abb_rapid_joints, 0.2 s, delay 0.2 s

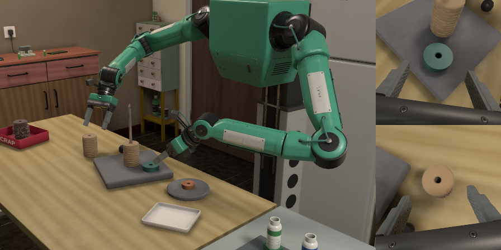R joints 39 67 -60 112 -125 48 21, 571 -331 117, 49 25 -84, 45 -90 0, 82. L joints 24 39 -56 117 -134 45 -6, 480 36 89, 33 -69 -64, -90 -44 1, 82. Torso joints 732. Base. Camera 1205 1215 659, -54 -78 -32, -82 57 0
T_ROB_R: MoveAbsJ [38.9,67.1,-60.3,112.3,-125.3,48.2,21.0], vmax, fine, tool0;
T_ROB_R: g_MoveTo 81.7;
T_ROB_L: MoveAbsJ [23.8,39.5,-55.9,117.0,-133.7,45.5,-5.9], vmax, fine, tool0;
T_ROB_L: g_MoveTo 81.8;
Set_torso [732.4];
Set_base [0.0,0.0,0.0];

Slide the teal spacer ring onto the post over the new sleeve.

T_ROB_L: MoveAbsJ [24.1,35.4,-57.1,112.5,-135.4,44.6,-6.8], vmax, fine, tool0;
T_ROB_L: g_MoveTo 72.3;
Set_base [0.0,-0.1,0.0];
